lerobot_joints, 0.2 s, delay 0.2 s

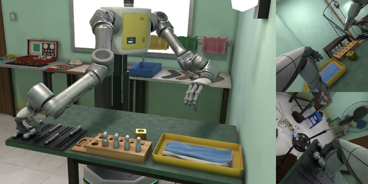R joints 54 34 122 45 -114 -81 74, 291 -751 809, -19 35 -92, -87 -50 -1, 40, tips 14 22 134, 26 79 135, 7 79 135, -11 44 71. L joints 53 1 -34 65 69 -46 -39, 716 -213 928, 13 -48 -87, -24 84 -49, 93, tips 10 4 133, 25 -106 136, 6 -106 136, -11 -107 132. Torso joints 767. Base. Camera 1356 -1152 1303, -69 66 -28, 69 73 2
{"right_j1.pos": 54.0, "right_j2.pos": 34.1, "right_j3.pos": 122.4, "right_j4.pos": 45.2, "right_j5.pos": -113.8, "right_j6.pos": -81.0, "right_j7.pos": 74.4, "right_grip.pos": 39, "right_thumb_x.pos": 14.0, "right_thumb_y.pos": 22.5, "right_thumb_z.pos": 134.0, "right_index_x.pos": 25.9, "right_index_y.pos": 79.0, "right_index_z.pos": 135.1, "right_middle_x.pos": 6.8, "right_middle_y.pos": 78.5, "right_middle_z.pos": 134.9, "right_ring_x.pos": -10.6, "right_ring_y.pos": 43.5, "right_ring_z.pos": 71.4, "left_j1.pos": 52.8, "left_j2.pos": 1.2, "left_j3.pos": -33.9, "left_j4.pos": 65.1, "left_j5.pos": 69.3, "left_j6.pos": -45.8, "left_j7.pos": -38.6, "left_grip.pos": 90, "left_thumb_x.pos": 9.7, "left_thumb_y.pos": 3.8, "left_thumb_z.pos": 133.5, "left_index_x.pos": 25.4, "left_index_y.pos": -106.0, "left_index_z.pos": 135.8, "left_middle_x.pos": 6.3, "left_middle_y.pos": -105.8, "left_middle_z.pos": 135.6, "left_ring_x.pos": -11.5, "left_ring_y.pos": -106.6, "left_ring_z.pos": 131.7, "t1.pos": 767.4, "forward.pos": 0.0, "left.pos": 0.0, "turn_left.pos": 0.0}

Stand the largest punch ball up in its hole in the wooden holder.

{"right_j1.pos": 54.0, "right_j2.pos": 34.1, "right_j3.pos": 122.3, "right_j4.pos": 45.2, "right_j5.pos": -113.8, "right_j6.pos": -81.0, "right_j7.pos": 74.4, "right_grip.pos": 28, "right_thumb_x.pos": 15.3, "right_thumb_y.pos": 28.7, "right_thumb_z.pos": 134.0, "right_index_x.pos": 25.9, "right_index_y.pos": 72.7, "right_index_z.pos": 135.1, "right_middle_x.pos": 6.8, "right_middle_y.pos": 72.2, "right_middle_z.pos": 134.9, "right_ring_x.pos": -10.6, "right_ring_y.pos": 43.5, "right_ring_z.pos": 71.5, "left_j1.pos": 52.8, "left_j2.pos": 1.2, "left_j3.pos": -33.9, "left_j4.pos": 65.1, "left_j5.pos": 69.2, "left_j6.pos": -45.8, "left_j7.pos": -38.6, "left_grip.pos": 91, "left_thumb_x.pos": 9.6, "left_thumb_y.pos": 4.0, "left_thumb_z.pos": 133.4, "left_index_x.pos": 25.3, "left_index_y.pos": -106.0, "left_index_z.pos": 135.8, "left_middle_x.pos": 6.3, "left_middle_y.pos": -105.9, "left_middle_z.pos": 135.6, "left_ring_x.pos": -11.4, "left_ring_y.pos": -106.8, "left_ring_z.pos": 131.7, "t1.pos": 767.4, "forward.pos": 0.0, "left.pos": -0.1, "turn_left.pos": 0.0}
